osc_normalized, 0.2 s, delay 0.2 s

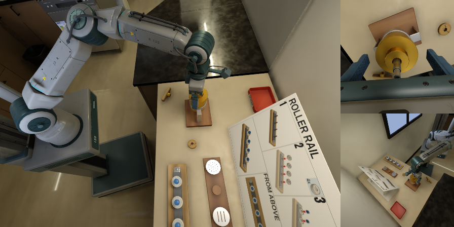R 669 -65 170, -1 -1 -100, -49 -87 2, 110. Camera 539 -401 706, 0 47 -88, 95 -26 -14

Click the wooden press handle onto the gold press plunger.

[-0.213, 0.126, 0.036, -0.121, 0.097, 0.649, -0.99]
